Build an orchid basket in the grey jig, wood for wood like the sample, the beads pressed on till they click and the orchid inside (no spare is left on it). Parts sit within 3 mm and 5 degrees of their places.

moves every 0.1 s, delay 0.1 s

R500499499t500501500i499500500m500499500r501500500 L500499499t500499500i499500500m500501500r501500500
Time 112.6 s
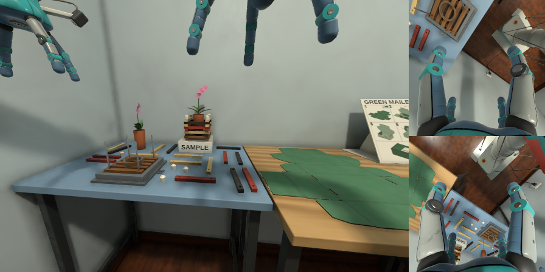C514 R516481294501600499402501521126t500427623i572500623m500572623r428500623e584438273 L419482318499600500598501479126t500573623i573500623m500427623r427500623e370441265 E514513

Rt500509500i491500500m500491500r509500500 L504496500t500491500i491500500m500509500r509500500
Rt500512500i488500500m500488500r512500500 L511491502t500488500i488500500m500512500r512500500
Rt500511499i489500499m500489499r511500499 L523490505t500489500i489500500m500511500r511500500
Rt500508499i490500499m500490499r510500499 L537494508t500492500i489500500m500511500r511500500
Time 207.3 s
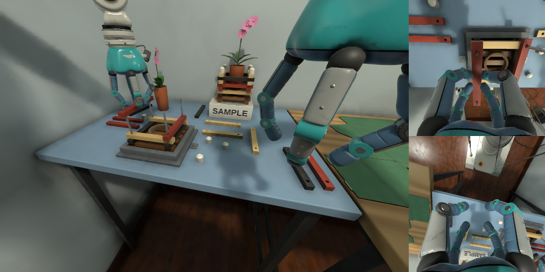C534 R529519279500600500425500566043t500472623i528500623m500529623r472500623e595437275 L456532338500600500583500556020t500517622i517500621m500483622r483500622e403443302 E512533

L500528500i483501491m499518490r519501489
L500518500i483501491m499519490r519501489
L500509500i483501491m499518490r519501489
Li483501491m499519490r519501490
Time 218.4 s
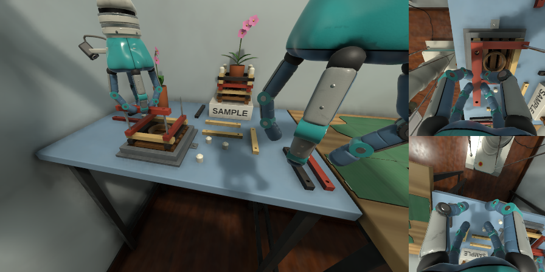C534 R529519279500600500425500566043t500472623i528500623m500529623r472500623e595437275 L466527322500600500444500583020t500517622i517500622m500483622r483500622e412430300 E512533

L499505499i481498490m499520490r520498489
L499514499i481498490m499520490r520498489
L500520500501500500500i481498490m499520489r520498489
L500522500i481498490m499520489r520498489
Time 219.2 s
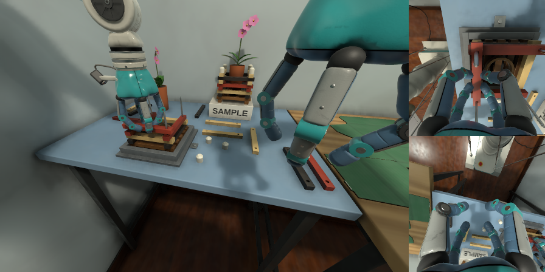C534 R529519279500600500425500566043t500472623i528500623m500529623r472500623e595437275 L466539322500600500445500583020t500517622i517500622m500483622r483500622e415436304 E512533

Li481498490m498520489r520498489
Li481498490m498520489r520498489
Li481498490m498520489r520498489
L500499500t500492496i488499494m499512494r512499494
L500500500t500499499i498500499m500502499r502500499
Lt500501500i501500500m500499500r499500500
L500500500t500502500i502500500m500498500r498500500
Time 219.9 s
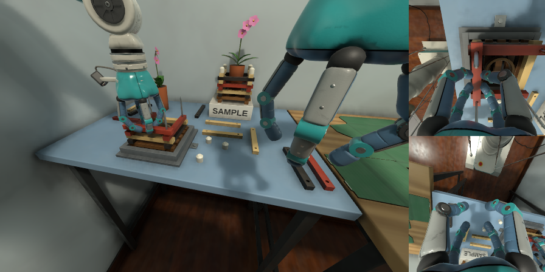C534 R529519279500600500425500566043t500472623i528500623m500529623r472500623e595437275 L466540322500600500445500583022t500517622i518500622m500482622r483500622e415437304 E512533

Lt500503500i503500500m500497500r497500500
Lt500507500i506500500m500493500r493500500
Lt500509501i509500501m500491500r491500501
Lt500506501i508500501
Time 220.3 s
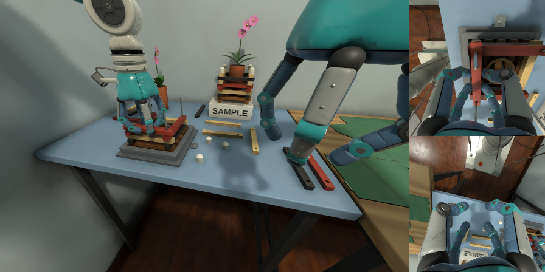C534 R529519279500600500425500566043t500472623i528500623m500529623r472500623e595437275 L466540323500600500444500583030t500522622i522500622m500478623r479500622e415437304 E512533

L500495499t500503501i504500501
L499488499
L499478499t500501500
L499468499m500500501
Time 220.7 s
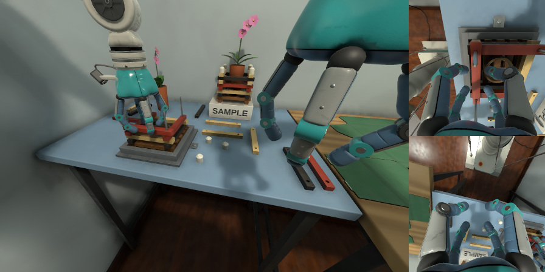C534 R529519279500600500425500566043t500472623i528500623m500529623r472500623e595437275 L466538323500600500445500583043t500528623i529500623m500471623r472500623e415436303 E512533

L495461503
L488459513
L479463524499500500500
L473471531
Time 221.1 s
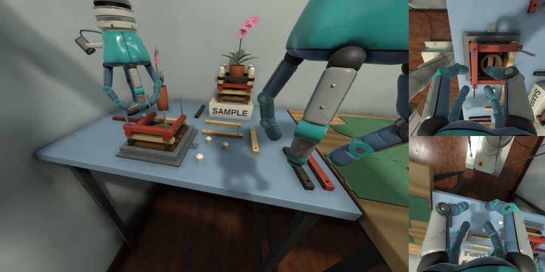C534 R529519279500600500425500566043t500472623i528500623m500529623r472500623e595437275 L463522326500600501444499583044t500528623i529500623m500471623r472500623e408429298 E512533

L470480536e486501494
L468492537
L468502538
L468511538
